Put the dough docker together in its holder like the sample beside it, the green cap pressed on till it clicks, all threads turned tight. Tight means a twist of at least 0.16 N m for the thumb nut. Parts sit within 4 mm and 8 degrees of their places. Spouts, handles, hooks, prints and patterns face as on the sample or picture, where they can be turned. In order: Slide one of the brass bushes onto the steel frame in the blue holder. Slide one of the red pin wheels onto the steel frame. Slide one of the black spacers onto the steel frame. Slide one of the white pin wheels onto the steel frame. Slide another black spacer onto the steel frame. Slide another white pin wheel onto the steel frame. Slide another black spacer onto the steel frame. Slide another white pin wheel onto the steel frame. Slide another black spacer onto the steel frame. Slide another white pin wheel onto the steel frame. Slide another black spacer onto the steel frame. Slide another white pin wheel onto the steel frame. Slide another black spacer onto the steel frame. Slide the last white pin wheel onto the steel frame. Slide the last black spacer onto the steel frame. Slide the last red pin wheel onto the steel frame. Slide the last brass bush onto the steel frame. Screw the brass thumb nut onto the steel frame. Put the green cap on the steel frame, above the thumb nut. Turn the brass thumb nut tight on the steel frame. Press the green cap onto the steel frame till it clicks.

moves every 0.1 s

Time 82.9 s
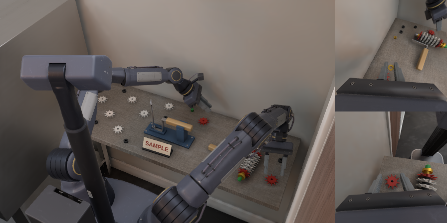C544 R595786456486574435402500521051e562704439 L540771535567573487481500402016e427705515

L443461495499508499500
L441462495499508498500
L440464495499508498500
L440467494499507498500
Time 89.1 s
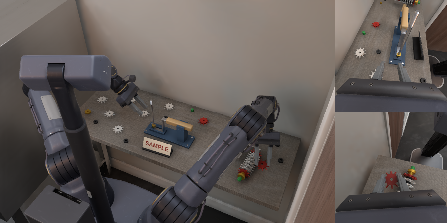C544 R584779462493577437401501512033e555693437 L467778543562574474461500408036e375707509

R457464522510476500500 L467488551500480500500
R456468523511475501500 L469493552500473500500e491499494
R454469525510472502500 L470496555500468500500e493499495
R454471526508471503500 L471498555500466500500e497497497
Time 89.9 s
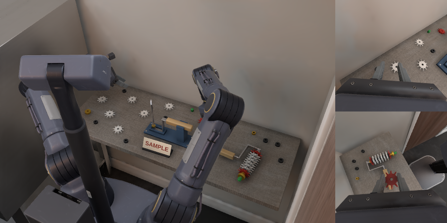C544 R547753485529590467423501436033e536672432 L443775589562574525538499407036e374706508

R451479528496469497500 L485518534500487501500e512519514
R450480529495470494500 L493520520501494500500
R449482529495470492500 L498519509
R447483529495471490500 L502513502
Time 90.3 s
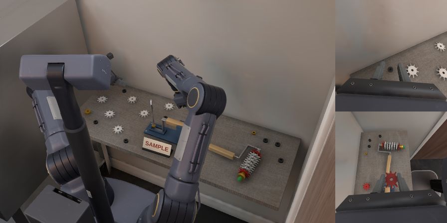C544 R526744499547585479459499409033e523673442 L438783602557574535553499415036e377714513

R449485529496473489500 L502507499
R447487531497474489500
R448490530499477489500e457516522 L501500499
R446493530499480490500
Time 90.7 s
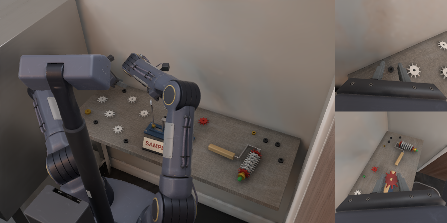C544 R502738514567575497500496400033e506678452 L438786602557574535553500415036e377715513

R446496530500485492500e445521517
R451501528500492496500e445525515
R458506524e453531515
R472512517501499500500e468530513
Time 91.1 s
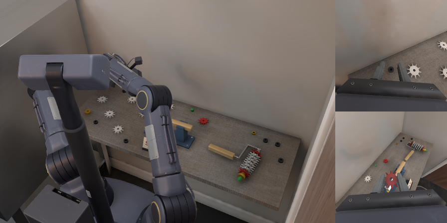C544 R483738526571570506514494401033e485688460 L438786602557574535553500415036e377715513

R485515511 L501499498
R496514505
R501510501500500500500
R503507499
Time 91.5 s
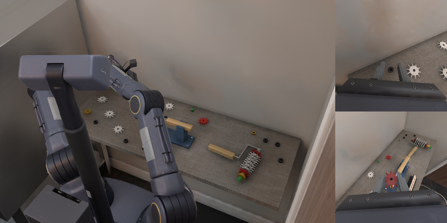C544 R477744531572569507515495401033e480694462 L439786602557574535553500415036e377715513

R502504498
R502502498
hold
hold
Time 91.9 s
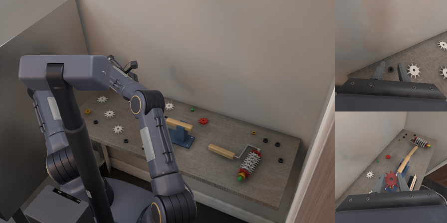C544 R478745531572569507514495401033e481695463 L439786602557574535553500415036e377715513

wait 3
R501498498 L501498499
hold
R501499498 L501498498
hold
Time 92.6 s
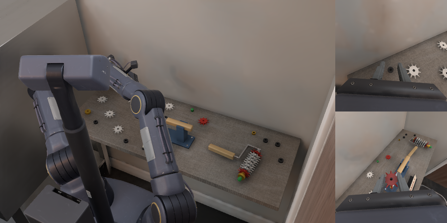C544 R478745531572569507514495401033e481694463 L439786602557574535553500415036e377715513

hold
hold
hold
L501499499
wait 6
R502500499 L500503498
R503501499 L500507498
R503503499 L501513498
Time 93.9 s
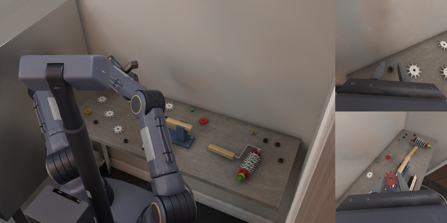C544 R479746531572569507514495401033e481694463 L439788602557574535553500415036e377715513

R502505499 L501516498
R501507499 L500517498
R500509499 L500515499
R500512499 L500509499
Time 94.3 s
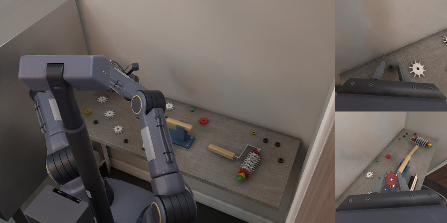C544 R479749531572569507514495401033e481695463 L439794602557574535553500415036e377720515

R499517499 L501505499500500500464
R499526499
R500534499
R501543498501500502500
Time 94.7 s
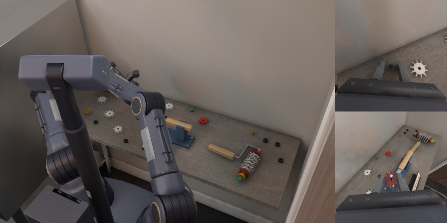C544 R479759531572569507514495401033e481699465 L439796602557574535553500415033e378721515

R501546498502500504500
R502544498502500504500
R502541498502500504500
R501533498502500503500e506513507
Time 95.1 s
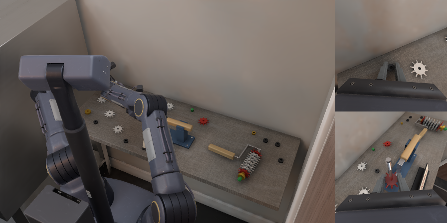C544 R479778531568572509514498401033e483704468 L439796602557574535553500415020e378721515

R501525498502500503500
R501517499
R501510499500500501511
R501504499
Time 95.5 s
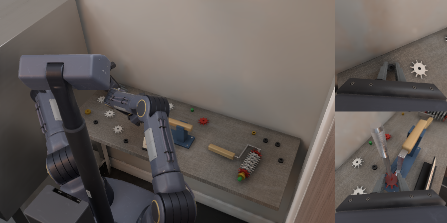C544 R479786531566574510514500401033e484708470 L439796602557574535553500415020e378720515

hold
hold
hold
hold
R496493497 L501491497
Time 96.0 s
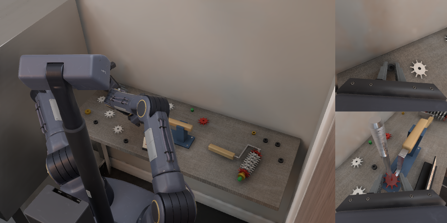C544 R479786531566574509514500401044e484708470 L439796602557574535553500415020e378721515

R491485493 L502481495
R485472484 L507465487500503500500
R484462474500501500492 L513455478499508499500e495474489
R493457465500502501500 L519450468499514499500e492475486
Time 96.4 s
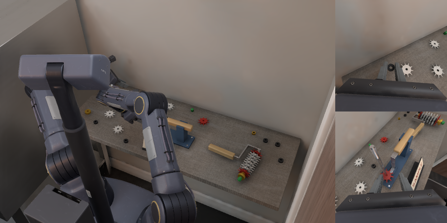C544 R473774524566574509514500401044e483700466 L442781596560574531547499412020e376711512

R507460460500503502500 L522452461500519498500
R528466461500505502500 L526454455500523498500
R545475466499506502500 L528458452500525498500
R557484473499507503500 L530460450499526498500
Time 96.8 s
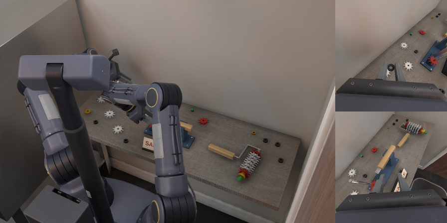C544 R482762510565576506509501400036e495683457 L451765580567573513520499402020e373702506

R563491480499507503500e549479482 L530462449499527497500
R564496486499507503500e546487484 L529464449500526497500
R564498489500507503500e543490483 L530466447500525497500
R564500491500507503500 L531469446500523498500
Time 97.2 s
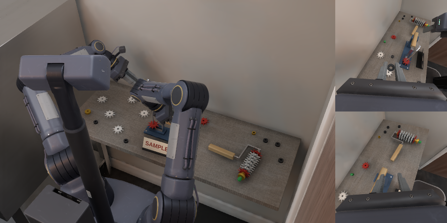C544 R511760502561579499498501400036e514676448 L464749555570570484480498402020e375697504

R564502493500507503500 L531472447500520498500e506492498
R565504495500507503500 L531478448500515498500
R563505497500507503500 L528486454500509498500
R565506498500508503500 L523497463
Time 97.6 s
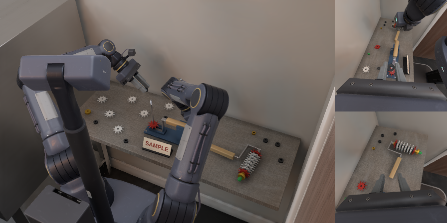C544 R535762500557582494489500401036e528674441 L474742537567569472462499407020e377691501

R564506499501507503500 L516507476
R563508500501506503500 L509512487
R562509502501506503500 L504511494
R563510502501507502500 L502508498
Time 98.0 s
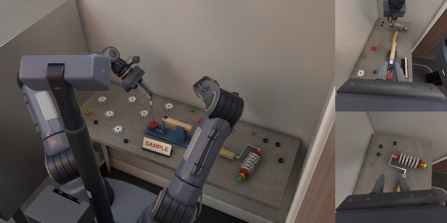C544 R564766500552585488478500403036e538678438 L478746530567568471462499408020e377691501

R564510503501506502500 L501505499
R563512503501505502500
R562514504501504502500e525526506
R561517505501503501500e525531508
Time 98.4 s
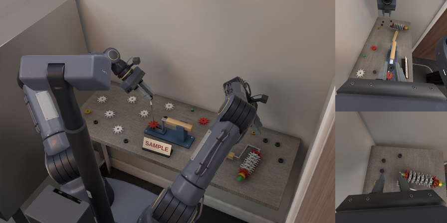C544 R591771501548586485470500404036e548686439 L478747530567568472462499408020e377691501

R560519505500502501500
R550521505
R541523504
R524523504501500499500
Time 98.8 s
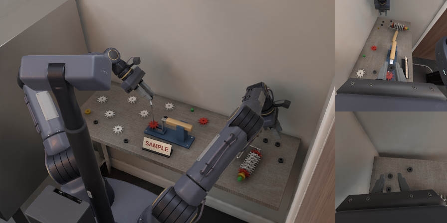C544 R611781502547587484469499405036e556699442 L478747530567568472462499408020e377691501

R512520502
R503514501
R500509500
hold
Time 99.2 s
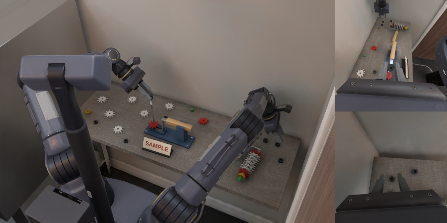C544 R613786502548587485469500405036e557704444 L478747530567568471462499408020e377691501

hold
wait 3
R499499500
L499500499
R499500500
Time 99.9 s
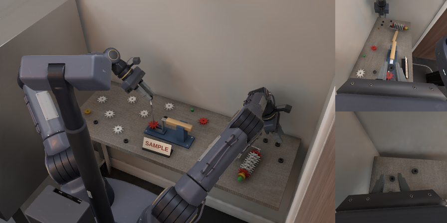C544 R613786503548587485469500405036e557705445 L478747530567568472462499408020e377691501

hold
hold
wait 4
L500500498
L501502497
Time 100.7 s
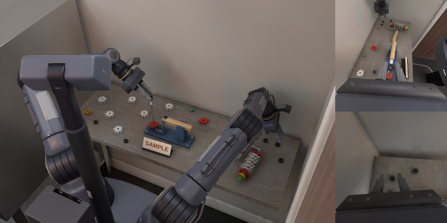C544 R612786503548587485469500405036e557705445 L478747530567568471462499408020e377691501

L501505498
L500509499e499509506
L499512499
R499499499 L498516499
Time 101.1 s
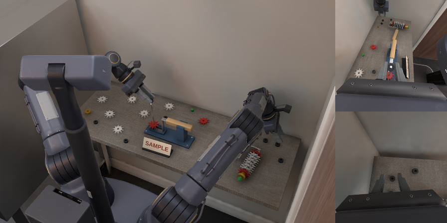C544 R612786503548587485469500405036e557705445 L479751530567568471462499408020e376694503

L498524500
L499533499
L500541499501500501500
L501544498502500503500e505519514
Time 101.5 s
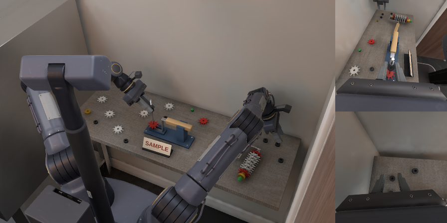C544 R612786503548587485469500405036e557705445 L478766530567569472462499408019e376699506

L501541498502500504500
L501538498502500504500
L500530499502500503500
L500524499502500503500
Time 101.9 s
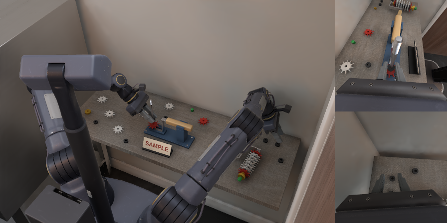C544 R612786503548587485469500405036e557704445 L479781530563573474462500408019e379705510

L499516499
L500509499501500501512
hold
L500500499
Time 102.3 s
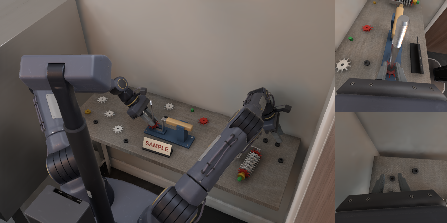C544 R612786503548587485469500405036e557704445 L479785530562574474461500408029e380706511

hold
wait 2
L496494502
L491488506500502500500
L483482517500508500500e496507501
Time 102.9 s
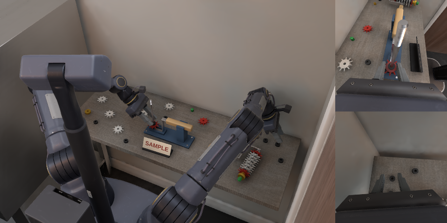C544 R612786503548587485469500405036e557704445 L477783531562574474461500408031e380705511

L478480528500515500519
L477485540500520500500
L480493545500522500500
L484504542500519500500
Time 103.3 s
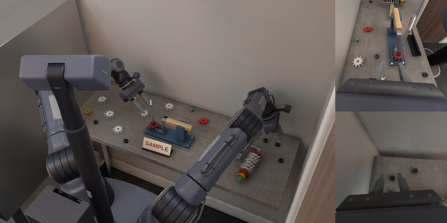C544 R612786503548587485469500405036e557705445 L469777547553574459439501421047e385713516

L488511535500514500500
L493517520500508501500
L498519509
L500516501
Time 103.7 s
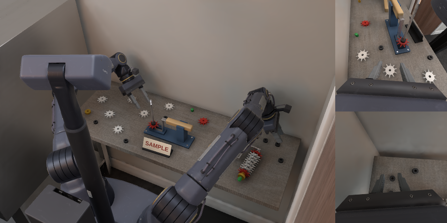C544 R612786503548587485469500405036e557704445 L466783557547574452429500430050e396723521

L501509499
hold
L500501499
hold
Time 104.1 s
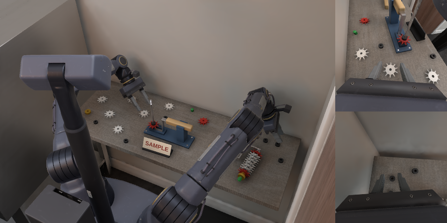C544 R612786503548587485469500405036e557704445 L466785557547574452429500430050e396724521

hold
L500505498
L500512498
L500520498
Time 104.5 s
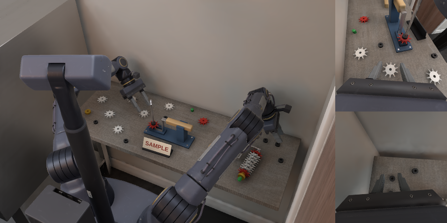C544 R612786503548587485469500405036e557704445 L466787557547574452429500430050e396726521

L500521499e501518502
L500517499e501515501
L499509499500499500460
L499504499500500500460
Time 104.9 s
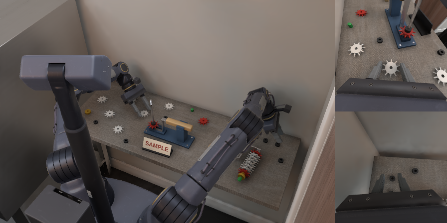C544 R612786503548587485469500405036e557704445 L466795557547574452429500430050e396730522

L500501499500500500460
L500499499500500500460
L500500499500500500466
hold
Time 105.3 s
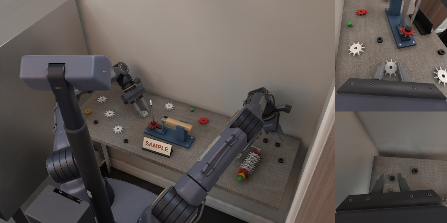C544 R612786503548587485469500405036e557704445 L466795557547574452429500430032e396731522

hold
hold
L500492498
L500483498
L501466495500500499500
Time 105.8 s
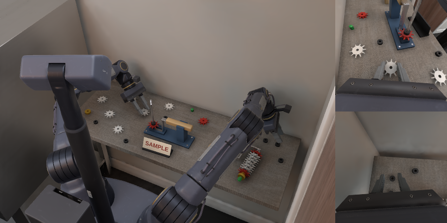C544 R612786503548587485469500405036e557705445 L466791556547574452429500429032e396729521

L503453491499500498500
L505444486499500498500
L508441481499500498500e491469491
L510440477499501497500e491470489
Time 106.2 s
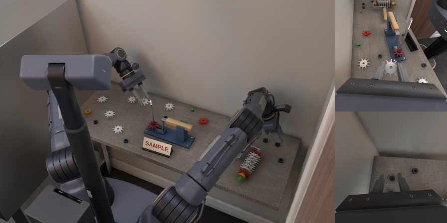C544 R612786503548587485469500405036e557704445 L469768550549572452429501429032e392716518

L511441474499501497500e493470488
L513443471e495470487
L514447469499501498500
L513459469498501498500
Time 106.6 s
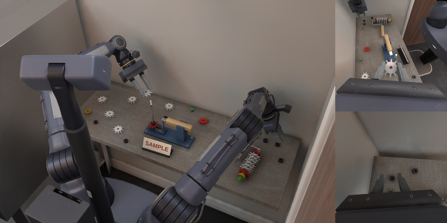C544 R612786503548587485469500405036e557704445 L474746539551570450428502430032e388703513

L512472472498500498500
L510491478499500498500
L508506486
L504512492
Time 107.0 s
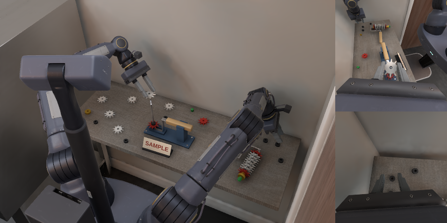C544 R612786503548587485469500405036e557705445 L477743531552568449428503430032e387698510

L502510496
L501507497
L500505498
hold
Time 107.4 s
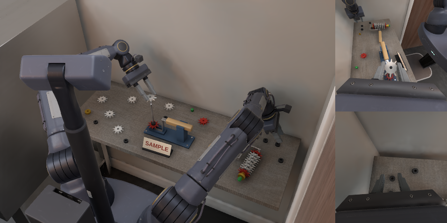C544 R612786503548587485469500405036e557704445 L478746530552568449428503430032e386699510

hold
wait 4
R500503499 L500500498
R500508498 L501502497
R500513498 L501506498
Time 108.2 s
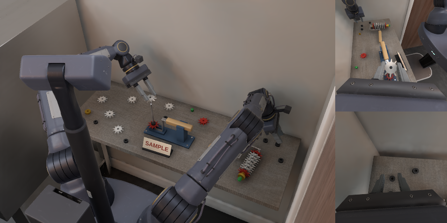C544 R612787503548587485469500405036e557705445 L478747530552568449428503430032e386699510

R499517498 L500509498
R499517499 L498512499e498509504
R499514499 L498516500e497512505
R499510499 L498524500
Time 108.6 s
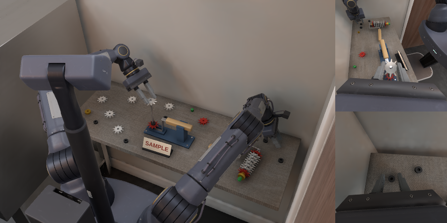C544 R612795503548587485469500405036e558709446 L478752529552568449428503430032e385702511

R500505499500500500464 L499531499
L500538499501500502500
R500500499 L501542499502500504500
L501541498502500504500e506516508
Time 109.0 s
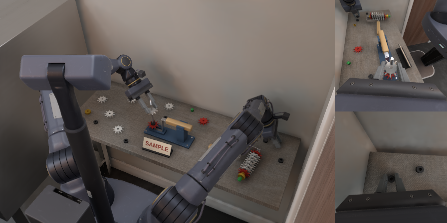C544 R612796503548587485469500405020e558709447 L478767529550570450428502430032e387707514

L501535498502500504500e505515507
L500527499502499503500
L500521499502500502500
L500514499501500501500
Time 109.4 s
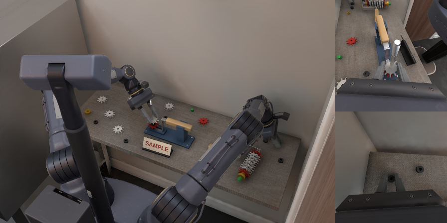C544 R612796503548587485469500405020e558709447 L478780529548573452428500430032e388712516

L500508499501500501512
L500503499
hold
hold
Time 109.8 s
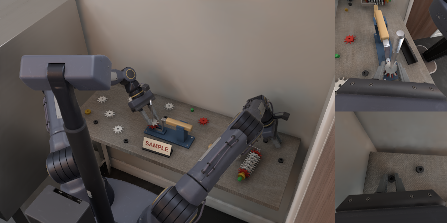C544 R612796503548587485469500405020e558710447 L478782529547574452428500430034e389713517

hold
hold
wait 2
R498492499 L496494502
R494483500 L490487507500499500500
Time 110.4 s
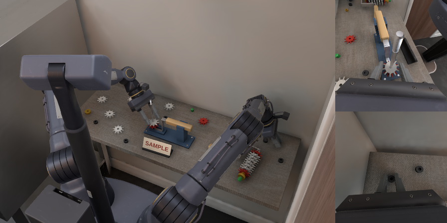C544 R612795503548587484469500405020e558709447 L477781530547574452428500430044e388712516

R482469502501503501500 L477478515501495501500
R468463504501508502500 L465474522502490503506e480482486
R455460505503519506500 L454477527503484505500e473479480
R448465506505530511500 L448485529504479506500e472478476
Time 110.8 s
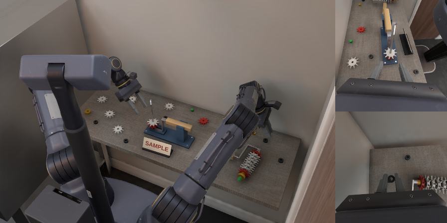C544 R598780505539590480452501412020e553701446 L463772540550578463441500419046e380705511

R444468506509538513500 L443492530504476507500e473477473
R444472505512541513500 L441498528504476507500e477480475
R447476505513541511500 L443506526503478507500e481487480
R447478506514542509500 L443513525502479507500e484494485
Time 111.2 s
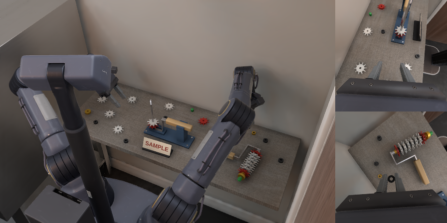C544 R578770508515597480416502446020e549695446 L442771552552584482468500405050e369697501

R447479506514543506500 L451521521501485505500e487504493
R448480506513543503500 L462524515501491503500e490512500
R447481508510544500500 L477525508
R448482508505545499500 L490522502
